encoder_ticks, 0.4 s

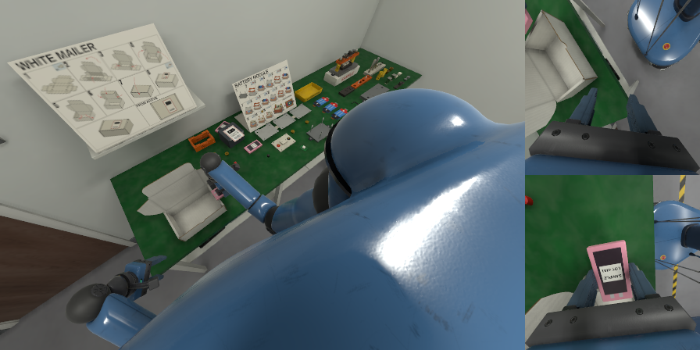R joints -12 10 99 0 -109 -77, 484 -129 100, 0 -1 -100, -100 2 0, 55. L joints 20 -17 133 24 -111 34, 340 219 149, 19 -34 -92, -66 65 -38, 54. Torso joints 722. Base. Camera 82 -43 852, 39 -32 -86, -63 -77 0
1908,2166,3169,2044,806,1178,55,2278,1857,3561,2326,789,2431,54,722,0,0,2048

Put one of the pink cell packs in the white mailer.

1766,2232,3082,2049,828,1293,51,2278,1856,3561,2326,789,2431,54,722,0,0,2048
